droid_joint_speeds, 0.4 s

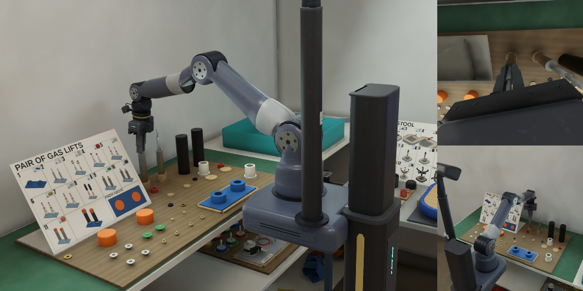R joints 1 64 38 2 69 -17, 729 0 998, 13 3 -99, 27 -96 0, 11. Torso joints 586. Base. Camera -616 1249 1589, 58 -75 -31, -80 -60 -6

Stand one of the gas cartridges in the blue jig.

[0.01, -0.46, 0.63, -0.01, -0.16, 0.07, 1.00, 0.000, 0.000, 0.000, 0.000]
